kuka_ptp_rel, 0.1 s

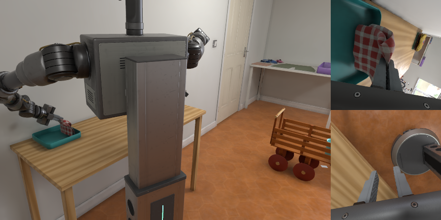R joints 103 48 -146 144 -47 -29 81, 285 -318 163, 0 6 -100, -100 4 0, 30. L joints 65 40 -101 66 -11 28 -33, 650 219 114, 34 -77 -55, 18 -52 84, 3. Torso joints 839. Base. Camera -788 381 692, 79 -49 -36, -52 -85 3

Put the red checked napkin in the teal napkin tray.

L: PTP_REL {A1 -0.20, A2 0.17, A3 -0.18, A4 -0.26, A5 -0.08, A6 -0.02, A7 -0.14}
L: GRIP(4.8)
